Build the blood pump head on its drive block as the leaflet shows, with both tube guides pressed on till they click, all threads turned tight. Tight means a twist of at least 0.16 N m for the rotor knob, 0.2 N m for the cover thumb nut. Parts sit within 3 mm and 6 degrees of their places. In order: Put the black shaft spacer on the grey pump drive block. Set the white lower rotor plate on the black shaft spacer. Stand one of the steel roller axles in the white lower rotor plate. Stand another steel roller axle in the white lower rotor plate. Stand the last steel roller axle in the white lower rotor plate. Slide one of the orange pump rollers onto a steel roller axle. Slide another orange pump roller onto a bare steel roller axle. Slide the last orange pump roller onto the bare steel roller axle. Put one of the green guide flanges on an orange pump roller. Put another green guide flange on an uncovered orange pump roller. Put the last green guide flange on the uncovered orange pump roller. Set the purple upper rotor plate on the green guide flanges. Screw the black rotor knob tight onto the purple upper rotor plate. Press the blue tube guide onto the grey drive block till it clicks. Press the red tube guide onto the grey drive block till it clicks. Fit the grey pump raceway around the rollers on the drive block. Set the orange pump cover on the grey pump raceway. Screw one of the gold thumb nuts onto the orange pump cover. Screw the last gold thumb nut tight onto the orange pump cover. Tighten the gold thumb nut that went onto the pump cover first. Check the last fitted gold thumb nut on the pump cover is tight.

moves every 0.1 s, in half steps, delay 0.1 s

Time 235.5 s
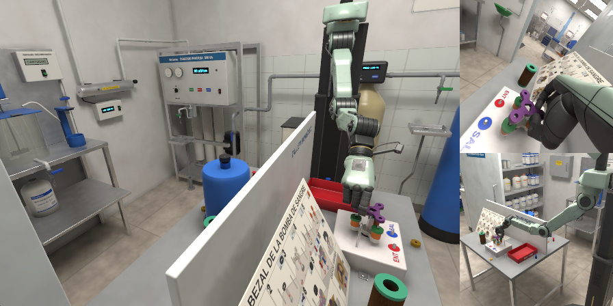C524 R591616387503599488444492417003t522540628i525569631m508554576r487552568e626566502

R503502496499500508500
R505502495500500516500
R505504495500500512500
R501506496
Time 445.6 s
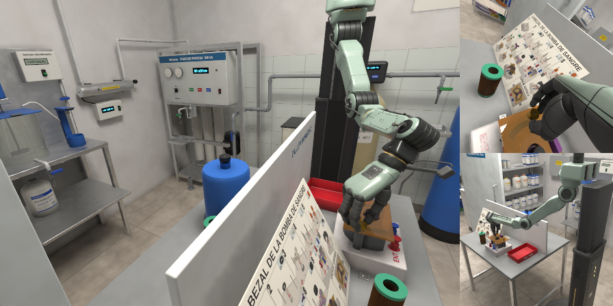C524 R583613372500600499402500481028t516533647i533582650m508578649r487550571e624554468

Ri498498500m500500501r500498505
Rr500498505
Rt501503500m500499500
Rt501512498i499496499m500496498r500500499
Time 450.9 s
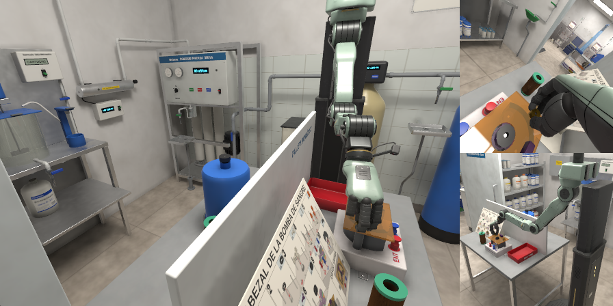C524 R584613372501600499466500406012t514541648i533569649m508575650r487552568e615567484

R498500500500520502500
Rt518539482m498477489
hold
Rt519537484m498478490
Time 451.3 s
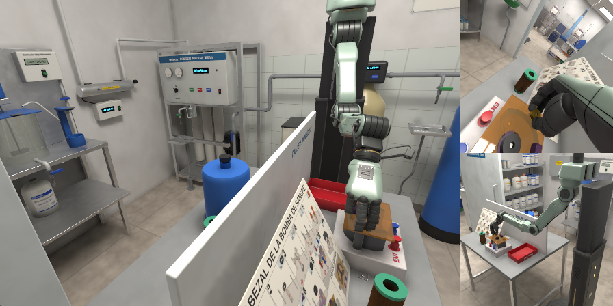C524 R584613372499600499449499414011t511542647i533567648m509576650r487552568e618567484

Rt510519494i497493497m499489496
Rt499500500i499500500m500499500
Rt500499500i500501500m500501500
hold
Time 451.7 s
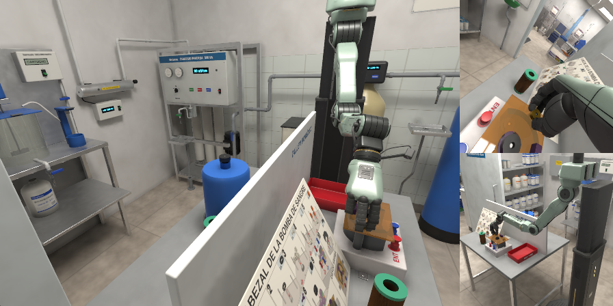C524 R584612372499600499449499414014t510540648i533568649m509577650r487552568e618567483

Rt501500500i500501500m500501500
Rt501500500i500502500m500501500
Rt502495500i500506500m500505500r500499501
Rt506490500i500511500m499509499r500498505
Rt508489500i498515500m499509499r500497508
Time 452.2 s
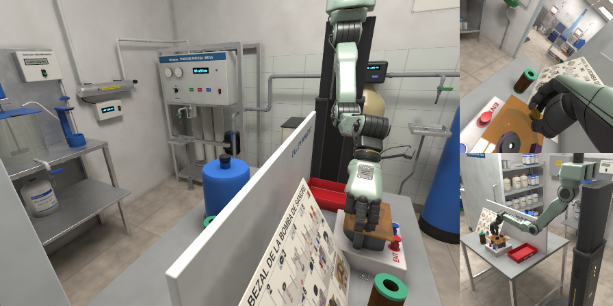C524 R584612372500600499449499414019t510538648i533572649m509579650r487552568e618567483

Rt506493501i498510501m499504500r500497508
Rt503498501i498503501m500500501r500499506
Rt502500501m500498501r500500504
Rm500497500
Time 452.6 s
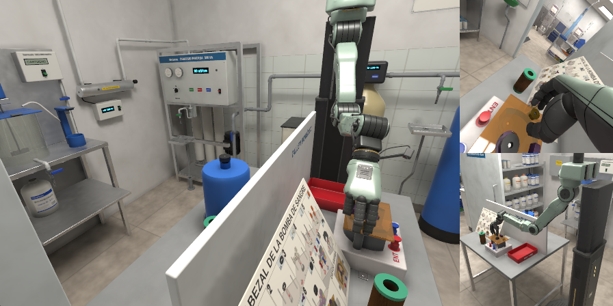C524 R583612372500600499449499414040t518528648i531585650m508587650r487548577e618567483

Rt502501500
Rt502501500r500500501
hold
hold
R500488500
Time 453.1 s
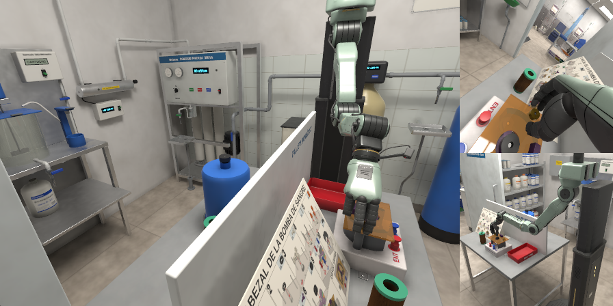C524 R584612372500600499449499414037t519529649i531584650m508584650r487549580e618567483

R500468500
R505460507500494502500
R514468520502482504500t499500500
R522484532503472506500
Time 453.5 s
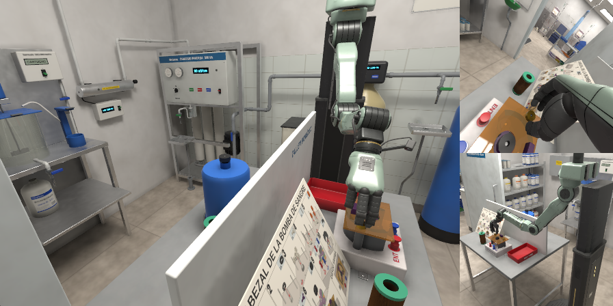C524 R584606374499600500452499412036t520529649i531584650m508584650r487549580e618567483

R526498535503466508500
R528504537503464510500
R528504537503464510500
R528504537505466509500
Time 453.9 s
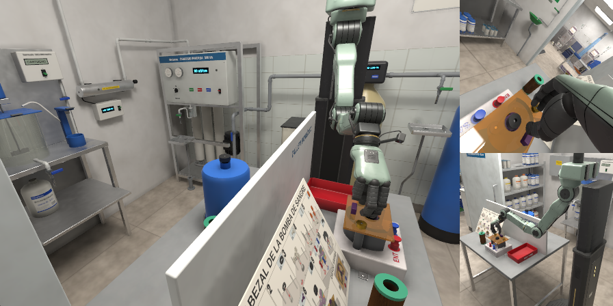C524 R590605382491600500477498403036t519529649i531584650m508584650r487549580e620572490

R526504535507466509500
R528504535505466509500
R528504537501466510500
R529504539499464510500
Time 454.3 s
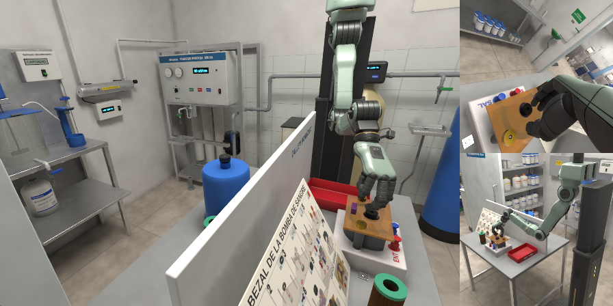C524 R596606390483599500503500400036t519529649i531584650m508584650r487549580e622576497

R529502539499464508500
R522504534502466502500
R509506527509468493500
R500502520512470484500
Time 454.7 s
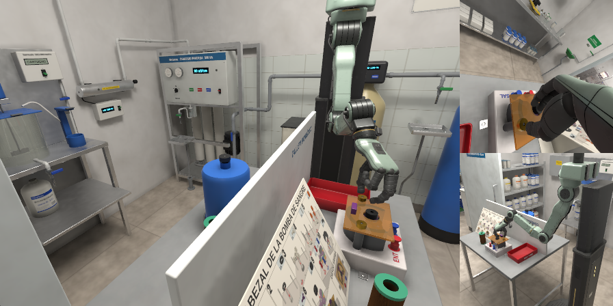C524 R601607398479598495530501405036t519529649i531584650m508584650r487549580e623580505

R494496515512470480500
R491494513508472479500
R489494513506474481500
R491502513504480485500
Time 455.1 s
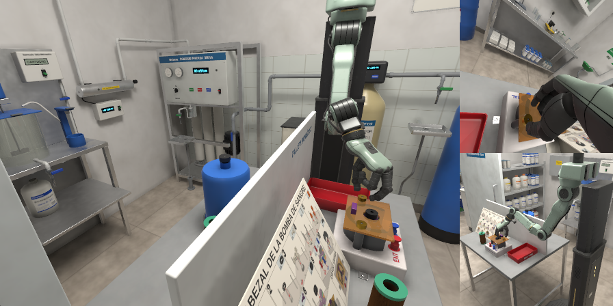C524 R601606402493600498551502414036t519529649i531584650m508584650r487549580e617578501

R495514507503488490500
R496518504501494494500
hold
hold
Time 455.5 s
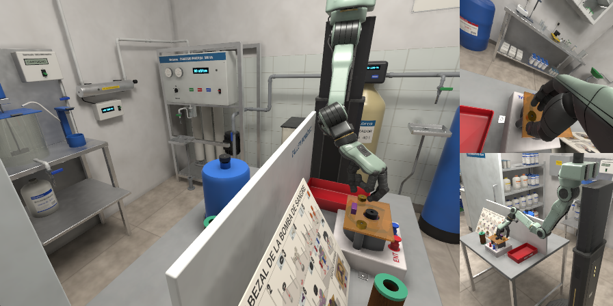C524 R600609403500600499559499419036t519529649i531584650m508584650r487549580e613576499

hold
hold
R500508498
R500516498
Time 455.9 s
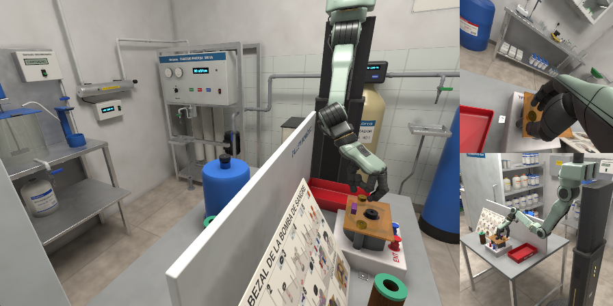C524 R600609403500600499559499419036t519529649i531584650m508584650r487549580e613576500

R500518500
R500516500
R500510500
hold
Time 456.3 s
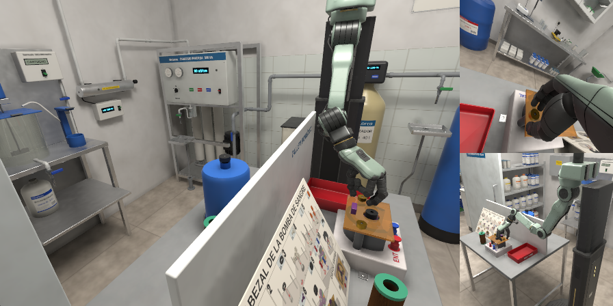C524 R600612403500600500559500419036t519529649i531584650m508584650r487549580e614576500

Rt500501500i500498500m500498500
Rt500505500i500495500m500495500
Ri500495500m500495500
Rt500505500i500494500m500495500
Rt500505500i500494500m500495500
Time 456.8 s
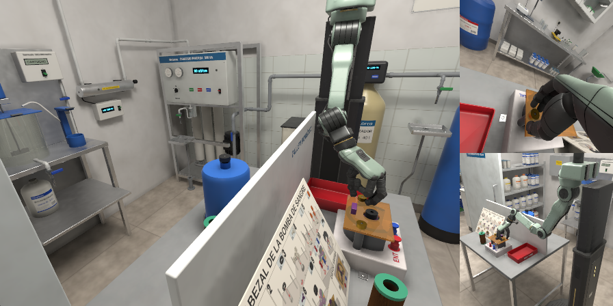C524 R600612403500600500559500419030t519531649i531580650m508580650r487549580e614576500

R500504500500500500500t500505500i500494500m500495500
Rt500505500i500494500m500495500
Rt500506500i500499500m500499500
R500504500t500506499
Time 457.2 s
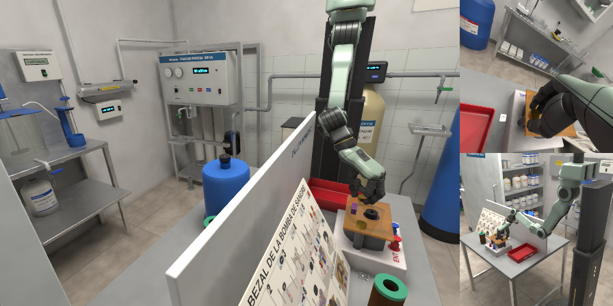C524 R600612403500600500559500419021t519535649i531574651m508575650r487549580e614576500

R500504500t501509497i499494498m500495498r500500499
Rt503524491i497485495m499487494r500500497
Rt505537484i496478492m499480491r500500496
Rt505541481i496477491m499480490
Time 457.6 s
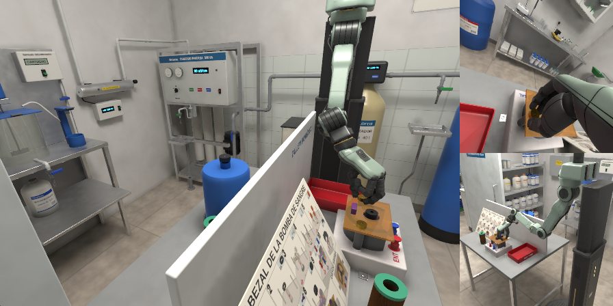C524 R600612403500600500559500419017t519537648i531573650m508574650r487549579e614576500

Rr500500497
Rm498481491r500500497
Rt505540482r500500497
Rr500501497
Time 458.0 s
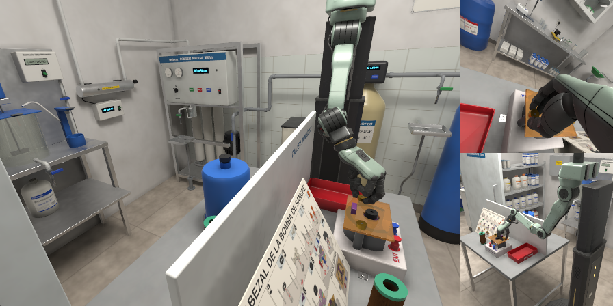C524 R600613403500600500559500419016t520538648i531572650m510573649r487549574e614576500

R500502500502504500500r500501497
R500502500502530500500
R500502500500554502500r500501497
R500502500498540502500
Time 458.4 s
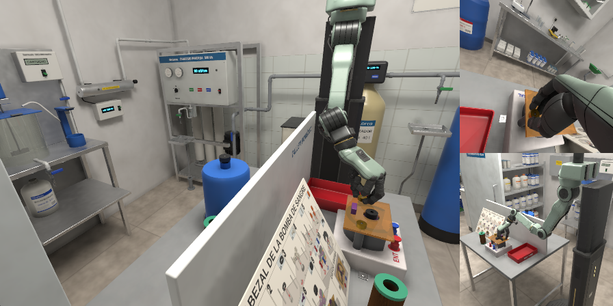C524 R600613403501600500550500414015t519538648i531571650m509573650r487550571e615577502

Ri497482492m498479490r500501498
Rt507536485i497484494m498480491r500501498
Rt508540482i496483493m498479490
R498502500500506500500i496483493
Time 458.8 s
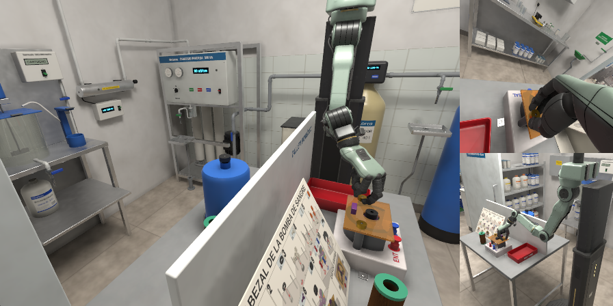C524 R601613403500600500535500406014t518538648i531569649m509574650r487551568e618580506

R498502500500532500500
R496502500502554500500
R496502500500540500500
R498502498500516502500t511539482m497478489
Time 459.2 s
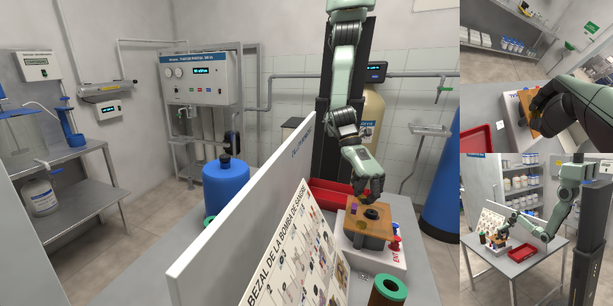C524 R601613403500600500514500401013t515539648i531569649m509574650r487551567e621581509

R496500498
Rt514539482
R496500498500504500500m502481491
R496500498500522500500
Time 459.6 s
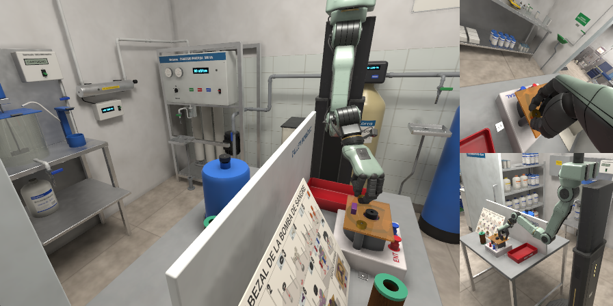C524 R601613403500600500507500400011t514540647i532568649m504572649r487551567e622582510

R496500498500538500500
R498500498500528502500
R496500498500512502500t517539482i495483492m499479489
R496500498
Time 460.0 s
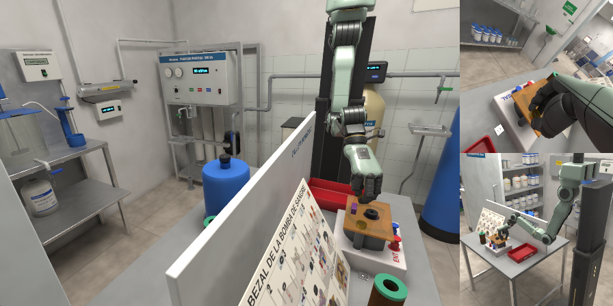C524 R601613403500600499489499401011t512540647i532568649m508573650r487551567e624583512

R496500500502502500500
hold
Rt519539482
R496500500500506500500
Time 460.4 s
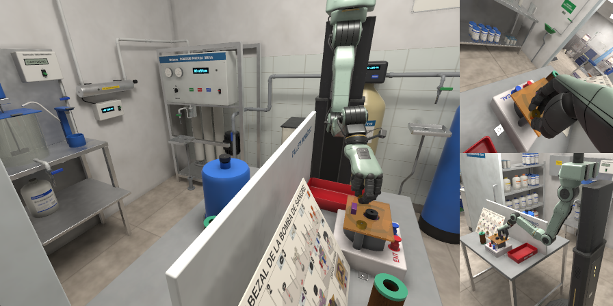C524 R601613403500600500489500401011t512540647i532568649m508573649r487551567e624583511

R496500500500524500500t520539481
R496500500500538500500
R496500498500530500500t522539482m498477489
hold
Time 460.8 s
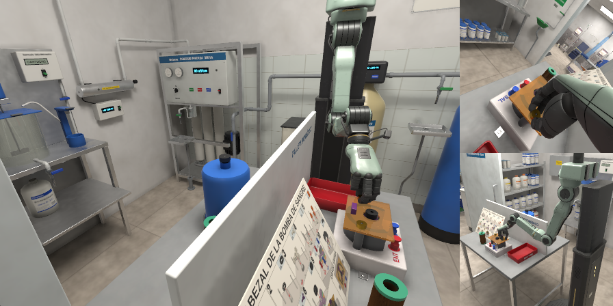C524 R601613403500600499475499403012t511541647i532567649m509575650r487551567e626583512

Rt524539481m499476488
hold
Rt519531488i496488495m501482492
Rt507511498i498496499m498493498
